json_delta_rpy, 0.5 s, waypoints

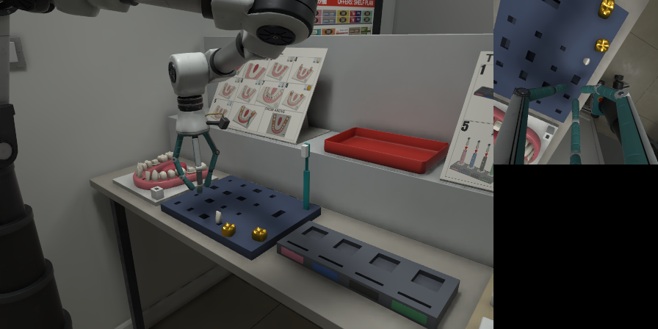R 309 -311 87, 1 -1 -100, -90 44 -2, 27, tips 0 -25 200, 15 9 199, -16 9 200. Base. Camera -445 -721 466, 88 32 -36, 33 -94 -3

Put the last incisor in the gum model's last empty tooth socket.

{"arm": {"position": {"x": -29.9, "y": -59.8, "z": -54.4}, "rotation": {"roll": 0.4, "pitch": 0.6, "yaw": 2.0}, "thumb": {"thumb_x": 0.0, "thumb_y": -0.4, "thumb_z": -0.3}, "index": {"index_x": 0.0, "index_y": 0.1, "index_z": -0.1}, "middle": {"middle_x": 0.0, "middle_y": -0.1, "middle_z": 0.0}}, "base": {"forward": 0.0, "left": 0.1, "turn_left": 0.0}}
